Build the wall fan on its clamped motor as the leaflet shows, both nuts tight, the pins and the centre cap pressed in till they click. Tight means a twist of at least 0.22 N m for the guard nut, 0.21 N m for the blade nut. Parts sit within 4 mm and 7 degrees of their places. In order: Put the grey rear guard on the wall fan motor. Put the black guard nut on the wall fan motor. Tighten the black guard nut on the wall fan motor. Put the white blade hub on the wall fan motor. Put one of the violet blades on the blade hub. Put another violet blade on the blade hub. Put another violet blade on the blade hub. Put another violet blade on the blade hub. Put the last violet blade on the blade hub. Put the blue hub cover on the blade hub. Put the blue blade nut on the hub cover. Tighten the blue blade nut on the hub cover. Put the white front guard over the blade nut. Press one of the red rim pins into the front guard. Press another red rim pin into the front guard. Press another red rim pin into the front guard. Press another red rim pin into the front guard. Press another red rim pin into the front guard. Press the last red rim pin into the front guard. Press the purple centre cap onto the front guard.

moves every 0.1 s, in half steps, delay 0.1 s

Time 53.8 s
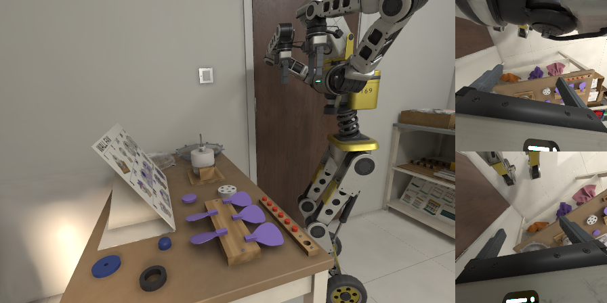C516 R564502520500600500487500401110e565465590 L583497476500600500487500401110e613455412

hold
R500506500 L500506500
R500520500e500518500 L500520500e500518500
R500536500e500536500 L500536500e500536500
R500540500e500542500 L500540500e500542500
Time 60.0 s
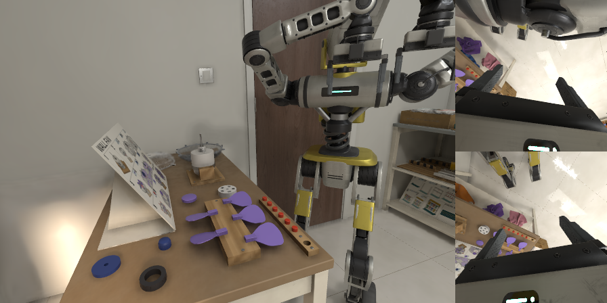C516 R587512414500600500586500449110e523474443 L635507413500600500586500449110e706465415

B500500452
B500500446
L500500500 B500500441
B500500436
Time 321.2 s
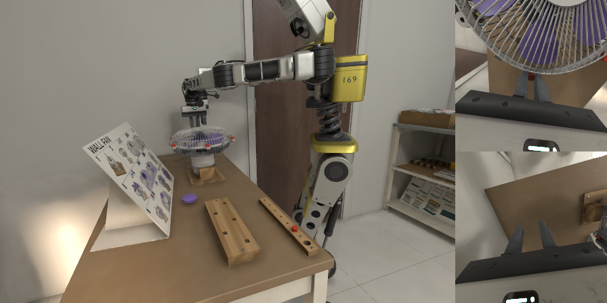C516 R463548553501600500530500404032e534492568 L458552511500600500404500471013e498493451

L497498500499500501511
hold
L500498500500500500500
hold
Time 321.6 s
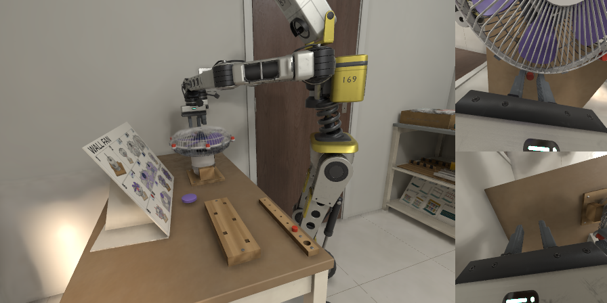C516 R463548553501600500530500404032e534492568 L458552511499600499404499471024e498493452

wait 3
L500474500
L501448496500498500500
Re500498500 L514434471500496500500e495462456
L528438441500492500500e493462424
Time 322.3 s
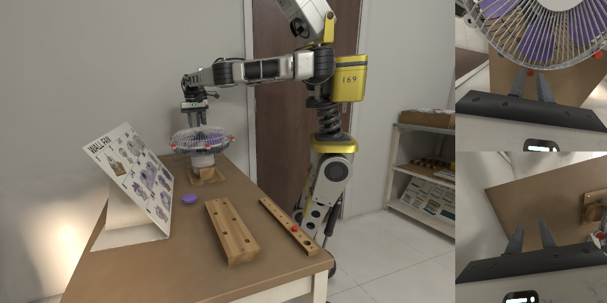C516 R463548553501600500530500404032e534492568 L458544510499600500405499470024e498488447

L539458419500490500500
L546482406500490500500
L549494403501490499500
L549498403500490497500
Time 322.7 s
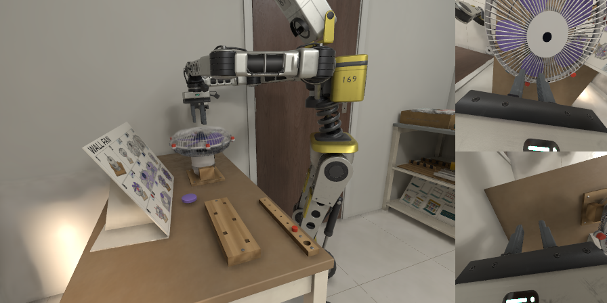C516 R463548553501600500530500404032e534492568 L467536492498600500407499463024e499485423

L547500401499490499500
L549502400499492499500e542500399
L550506401500492497500e550502401
L549512403500490497500e556502410
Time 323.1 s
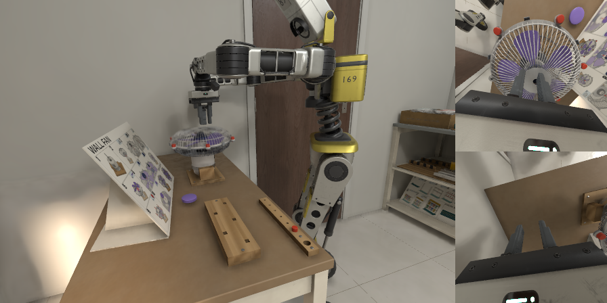C516 R463548553501600500530500404032e534492568 L477536470499600500410499457024e508486401

L547522404499490499500
L546530406499490499500
L546538406500490497500
L545544410499490499500
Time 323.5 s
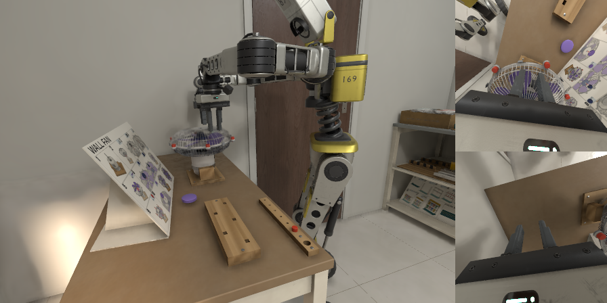C516 R463548553501600500530500404032e534492568 L488542449499600500414499450024e523488382

L543544411499490499500
L543544411500492500500
L545544410500492500500
L546544411499490499500
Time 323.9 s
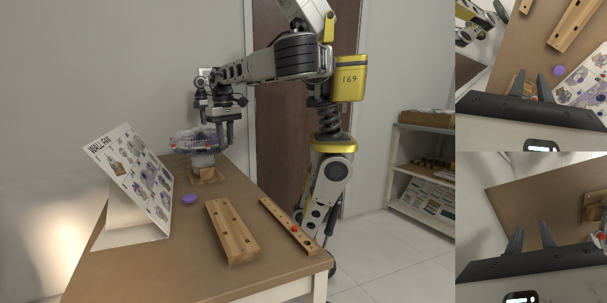C516 R463548553501600500530500404032e534492568 L497552429499600500417500444024e544489370

L545542413500490500500
L548542413500490500500
L553544415500490500500e592488485
L558544420500492500500e589490494
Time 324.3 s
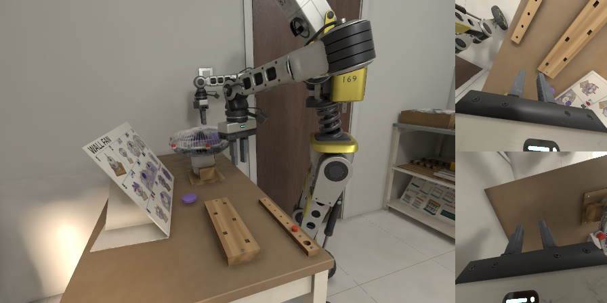C516 R463548553501600500530500404032e534492568 L506560411499600500421500438024e559487366

L558542422500492500500
L561542422499490499500
L561542422499490499500
L562544424500490500500e560486510
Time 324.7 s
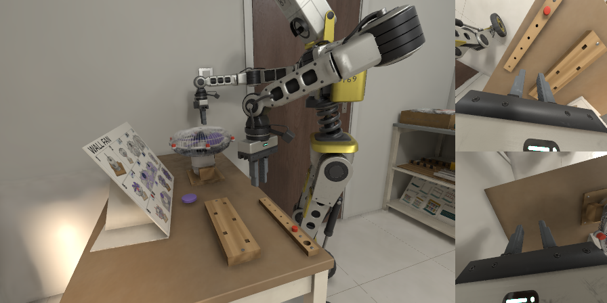C516 R463548553501600500530500404032e534492568 L521571391500600500426500432024e581482365

L562544424500490500500e557488510
L559542427500492500500e543494510
L545540444500494500500
L528536465500496500500
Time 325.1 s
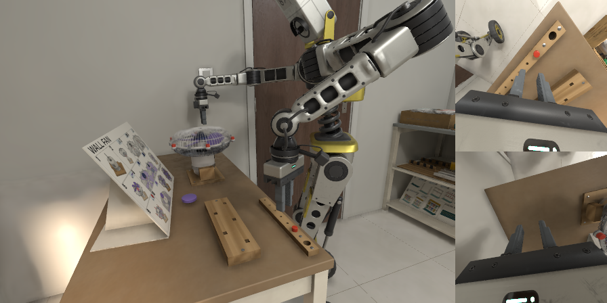C516 R463548553500600500530500404032e534492568 L534581375500600500431500428024e591481367

L512520484499498499500
hold
L500500500
hold
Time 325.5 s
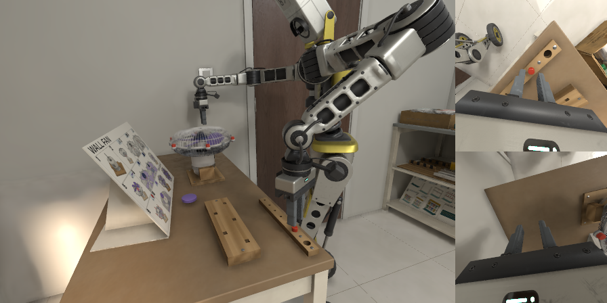C516 R463548553501600500530500404032e534492568 L536584372500600500432500427024e590481367

L500502500
L500514500
L499526499
L497528500
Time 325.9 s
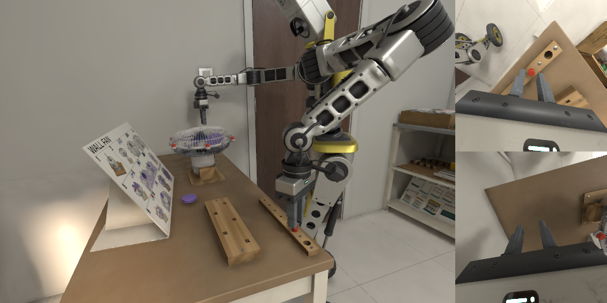C516 R463548553500600500530500404032e534492568 L537587372500600500432500427024e589482367

L500522500
L500510500
hold
hold
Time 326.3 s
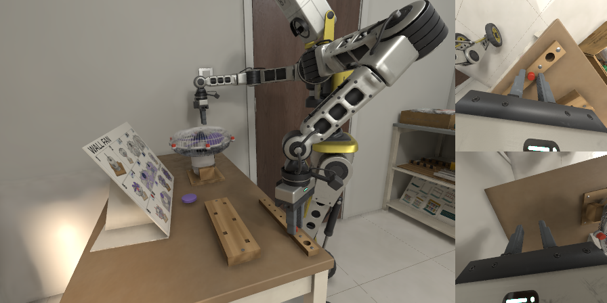C516 R463548553501600500530500404032e534492568 L536590372500600500432500427024e586483366

L500500500501500501475
hold
hold
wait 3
L500472500499496499500e526494505
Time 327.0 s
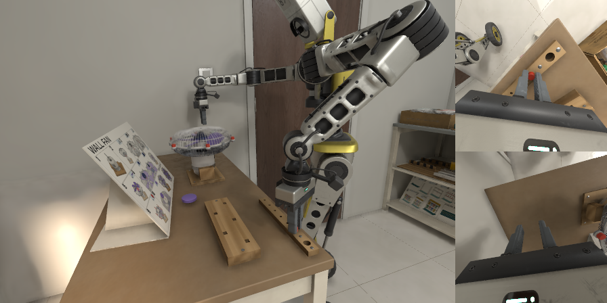C516 R463548553501600500530500404032e534492568 L536590372500600501432500427013e586483366

L494444506500490500500
L478438532500482500500
L459446557500474500500
L445454572500470500500
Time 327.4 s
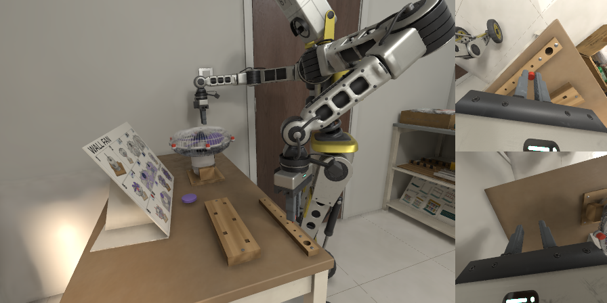C516 R464548553500600500530500404032e534492568 L534581375499600500438500422013e591481367

L442458578500470500500e455518490
L442460580500470500500e447522488
L442460578501470499500e438524490
L442460578501470499500
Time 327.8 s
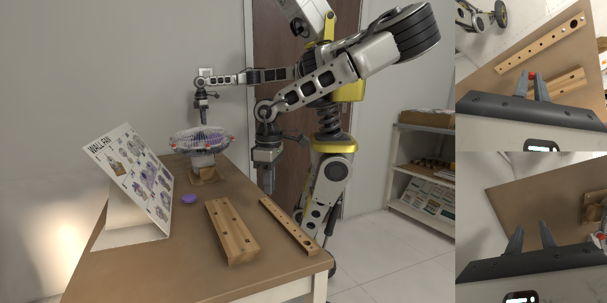C516 R463548553501600500530500404032e534492568 L522571391499600499458499409013e581484365

L441460579501470501500
L445460580501470501500
L449460582500470500500
L458460587500470500500
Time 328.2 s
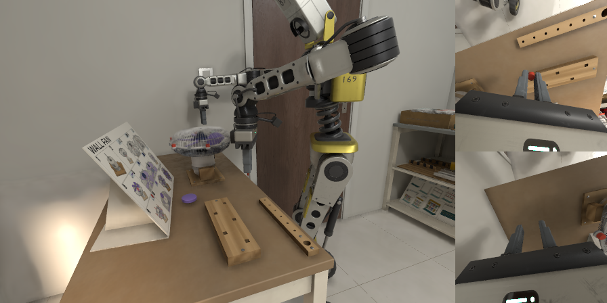C516 R463548553501600500530500404032e534492568 L508561411500600500482500402013e558489366

L467460590500470500500
L477460594500470500500
L484458595501470501500
L484458595501470501500e410494544
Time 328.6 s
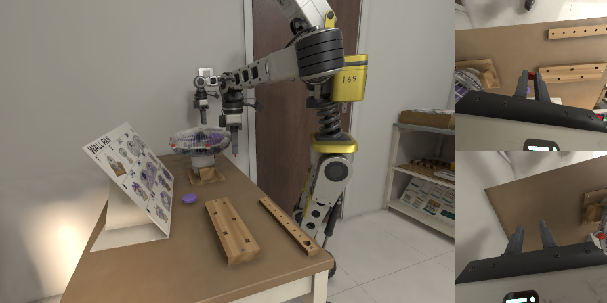C516 R463548553501600500530500404032e534492568 L502552432500600499505499400013e538490373

L484460595501470499500e409488554
Re500500500 L485462597501470499500e414484564
L485462597501470501500e421484568
L484462595501470501500e427484577
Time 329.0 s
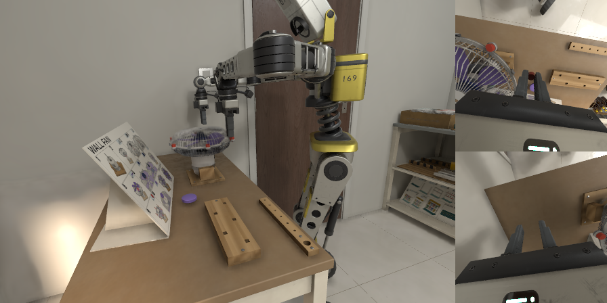C516 R463548553500600500530500404032e534492568 L499544451500600500525500403013e523487383

L484464598500470500500e431480584
L485474599500470500500e438480590
L484484601501472501500
L482496602501472501500
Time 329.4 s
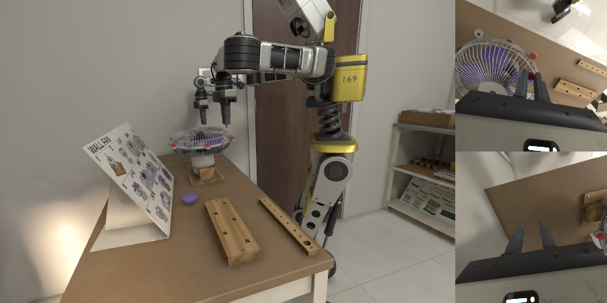C516 R463548553501600500530500404032e534492568 L495536475500600499549499413013e505482407

L484506604501470501500
L484518601501470501500
L485532591501472501500
L490544560501478501500
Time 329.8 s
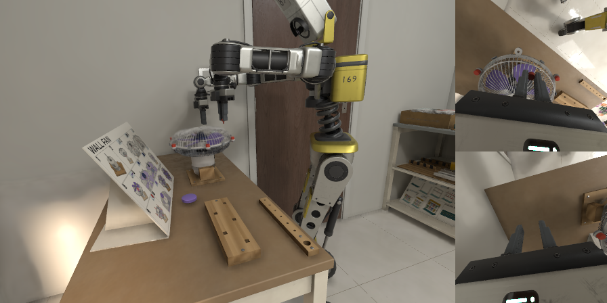C516 R463548553501600500530500404032e534492568 L492537495499600499565500424013e499483424

L495546526503486500500
L497530506
hold
hold
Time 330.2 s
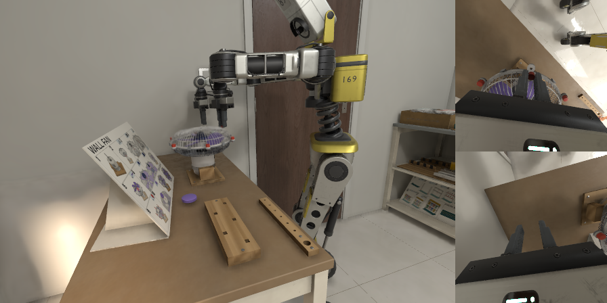C516 R463548553501600500530500404032e534492568 L491545504500600500573500432013e498487432

hold
L501512499497500500500e500498500
L501524499e499504507
L501522501e500508503
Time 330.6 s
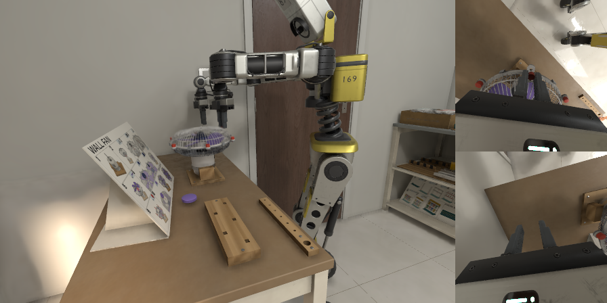C516 R463548553500600500530500404032e534492568 L491548504499600499573500432013e497488432

L500516500e500506500
L501512499
L500512497
L500512497
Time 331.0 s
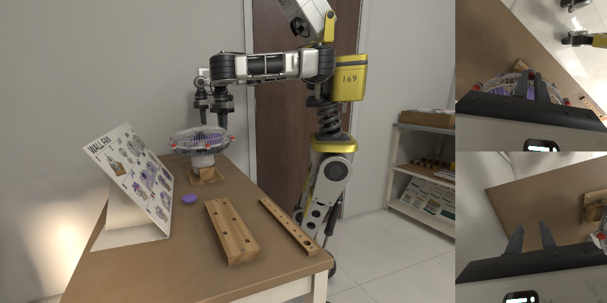C516 R463548553500600500530500404032e534492568 L491550504499600499573500432013e497488433

hold
hold
L500514497
L500520497
L500520497
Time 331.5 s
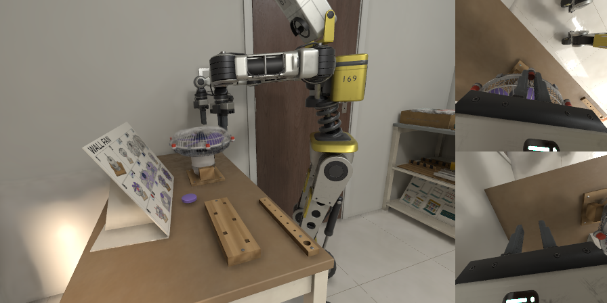C516 R463548553500600500530500404032e534492568 L491551504499600500573500432013e497489432

L500516497
L500504497
L500500497
L500498497
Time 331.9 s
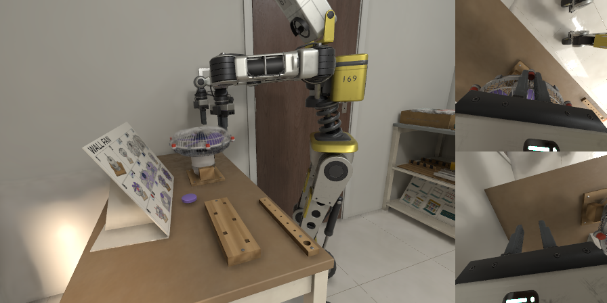C516 R463548553501600500530500404032e534492568 L491552504499600499573500432013e497490433

hold
hold
L500498497500500500511
hold
hold
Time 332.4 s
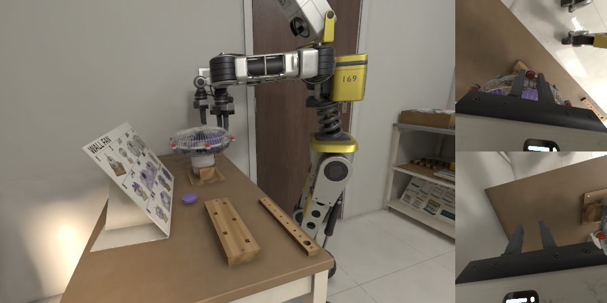C516 R463548553501600500530500404032e534492568 L491552503499600500573500432024e498490432

hold
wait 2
L500474500
L499446499500502500500
L493434485500514500500
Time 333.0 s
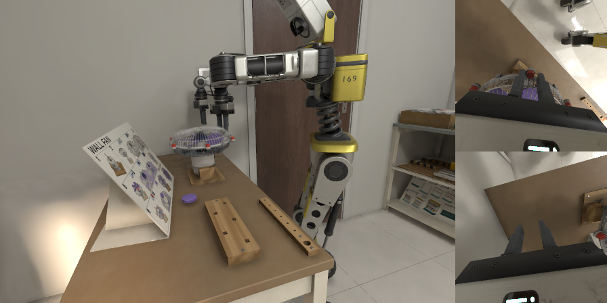C516 R463548553501600500530500404032e534492568 L491550503499600499573500432024e497489432

L487436465499526499500
L477458437500530500500
L468482412500532500500e518490423
L462496400499532499500e524498417
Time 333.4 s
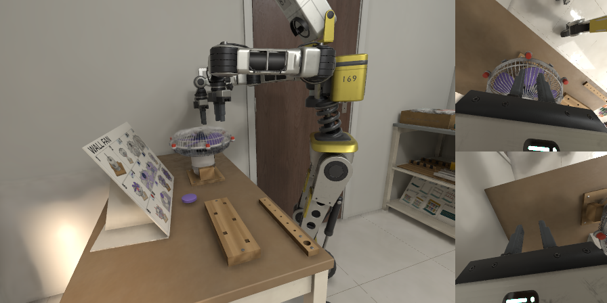C516 R463548553501600500530500404032e534492568 L488537496499600500561500421024e499483424

L462498400499532499515e529504417
L465500400500534500500e534506421
L464500399500534500528e537506427
L462500400500534500500e538506434
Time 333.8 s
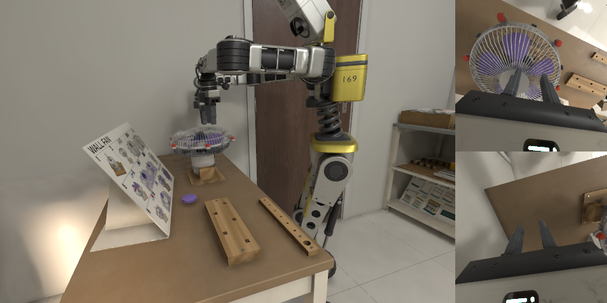C516 R463548553501600500530500404032e534492568 L479536471499600500536500407052e507484402

L462502400500532500514e538504443
L464508402499532499500e537506450
L463516403497534500500e533506460
L466532409499534501500
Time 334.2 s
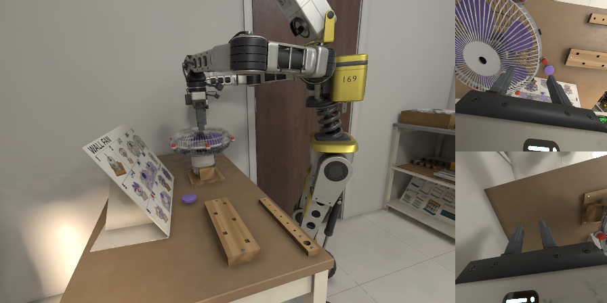C516 R463548553501600500530500404032e534492568 L471537451500600500515500401068e514485392

L469550417500534500500
L474572431500534500500
L480588445500534500500
L485594455500534500500
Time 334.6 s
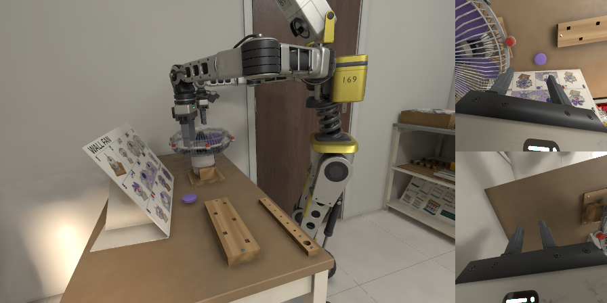C516 R463548553501600500530500404032e534492568 L464548433500600500489500401068e519489386

L487598465499534501500
L491600478499532501500
L495598487500530500500e488524516
L497582494500522500500
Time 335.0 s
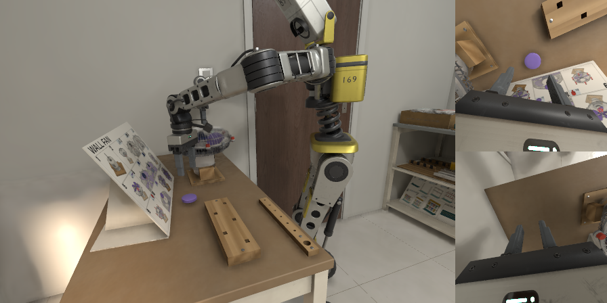C516 R463548553500600500530500404032e534492568 L461573425500600500462500408068e518497388

L500560500499514501500
L503532500
L500510500
hold
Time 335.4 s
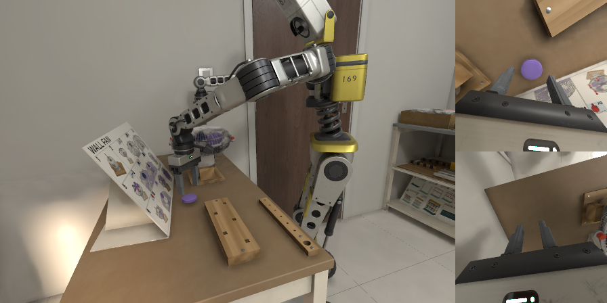C516 R463548553501600500530500404032e534492568 L461584424500600499453500412068e517499390

hold
L500520500503500500500
L499540499
L499538499
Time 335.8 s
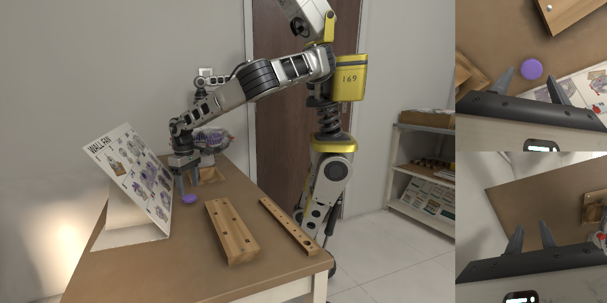C516 R463548553501600500530500404032e534492568 L461585424500600500454500411068e517500390

L500526500
L500514500
hold
hold
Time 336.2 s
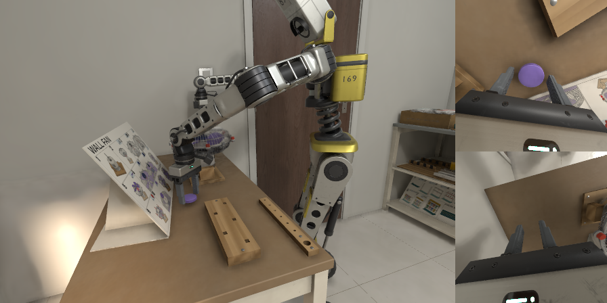C516 R463548553501600500530500404032e534492568 L461592424500600501454501411068e516503392

L500500500500500500460
L500500500500500500460
L500500500500500500460
L500500500500500500490
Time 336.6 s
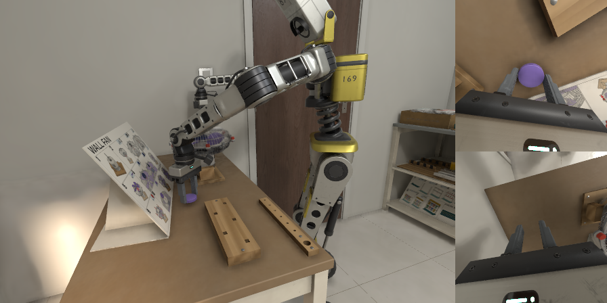C516 R463548553501600500530500404032e534492568 L461592424500600501453501411049e516503392

L500498500500500500490
L500498500500500500490
hold
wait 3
L500470500500498500500
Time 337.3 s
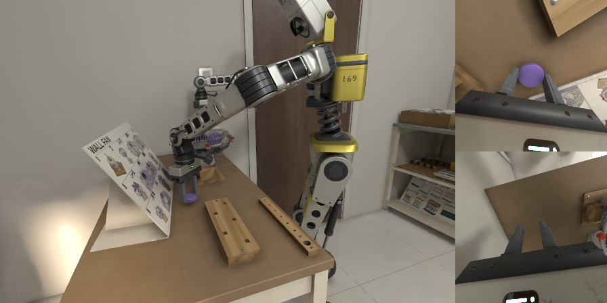C516 R463548553501600500530500404032e534492568 L461592424500600501453501411049e516503392

L500438500500494500500
L500412500500484500500
L500398503500476500500
L502394513501474499500e510458484
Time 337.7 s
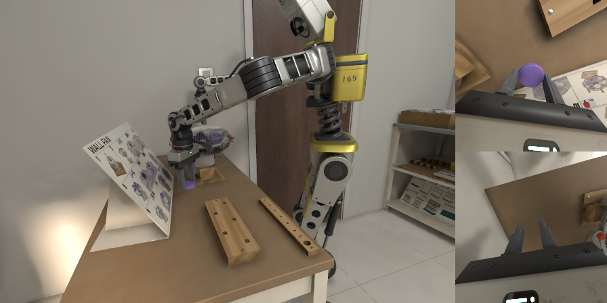C516 R463548553501600500530500404032e534492568 L461577424499600501461500408049e518498388

L503398525500474497500
L504402540499474499500
L505406552500474500500
L507408559500472500500
